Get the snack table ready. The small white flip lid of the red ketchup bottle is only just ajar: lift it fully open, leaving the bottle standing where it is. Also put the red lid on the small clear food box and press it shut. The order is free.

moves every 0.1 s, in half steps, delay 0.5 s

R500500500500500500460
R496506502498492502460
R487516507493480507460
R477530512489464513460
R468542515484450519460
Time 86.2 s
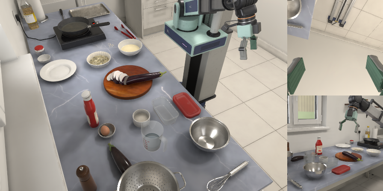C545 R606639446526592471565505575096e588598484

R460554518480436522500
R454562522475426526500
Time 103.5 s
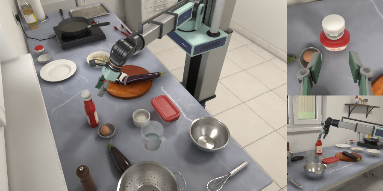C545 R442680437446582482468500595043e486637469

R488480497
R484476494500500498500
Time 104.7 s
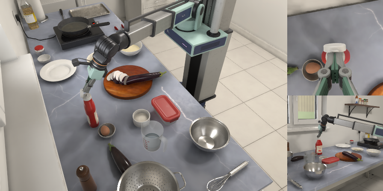C545 R429674433452586484468500595000e470629462

R484514494503500492500
R492512497503500494500
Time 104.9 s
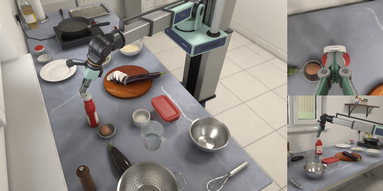C545 R426674432456589485468500595000e465628460

R494510497
hold
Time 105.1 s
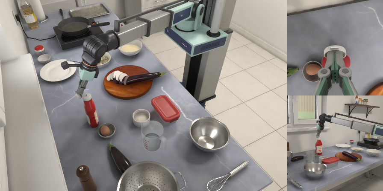C545 R423675431460591487468500595000e460628458

R500504500500500498500
hold
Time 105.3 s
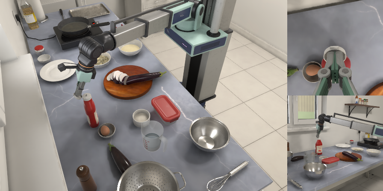C545 R421677430463592488468500595000e458628457

hold
hold
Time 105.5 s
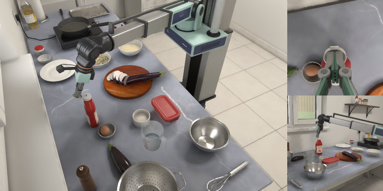C545 R421677430464592488468500595000e456629457

R506488501
R516472504500500500540
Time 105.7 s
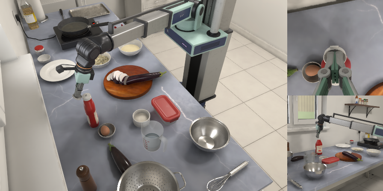C545 R421677430464593488468500595000e456629457

R529450509500500502540
R545438516497500506540
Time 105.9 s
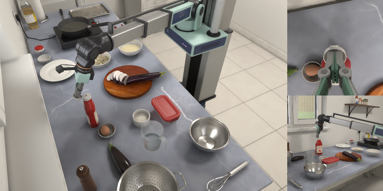C545 R421677430464593488468500595000e456629457

R562436522497500510540
R572440525497500512540
R570450525497500512540
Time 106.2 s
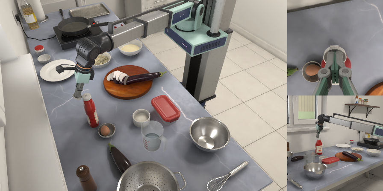C545 R421676430465593488468500595000e457627457

R558462520497500510540
R541474514497500508540
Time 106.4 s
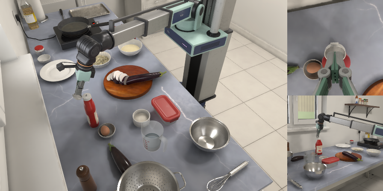C545 R424672431464592488468500595006e460623458

R529482509500500504531
hold
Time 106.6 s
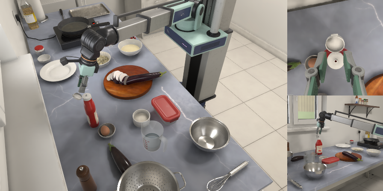C545 R431665434460591487468500595046e468619461

hold
hold
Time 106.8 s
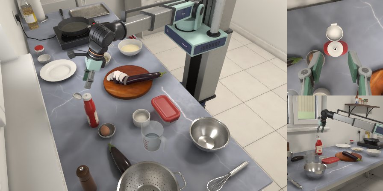C545 R437661436457589486468500595065e475616464

R500500500
hold
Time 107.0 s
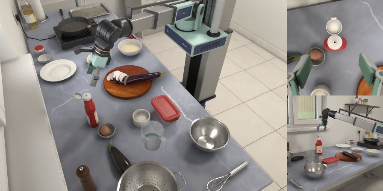C545 R440659436456589485468500595086e478615465

hold
hold
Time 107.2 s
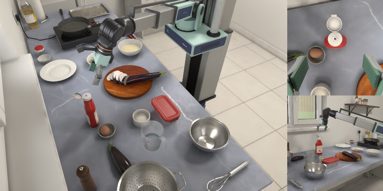C545 R441659437456588485468500595096e479615466

hold
hold
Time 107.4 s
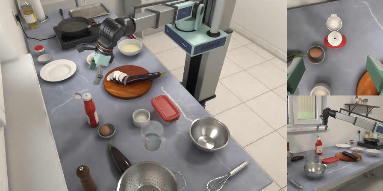C545 R441659437456588485468500595096e479615465

hold
hold
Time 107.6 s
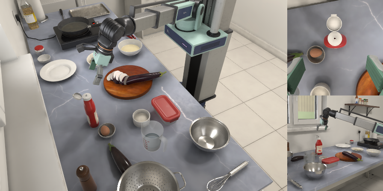C545 R441659437456589485468500595096e479615465

hold
hold
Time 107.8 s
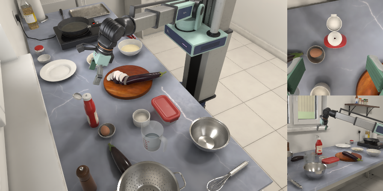C545 R441659437456589485468500595096e479615465

hold
hold
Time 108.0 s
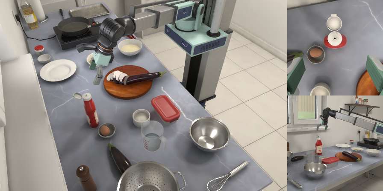C545 R441659437456589485468500595096e479615465

done
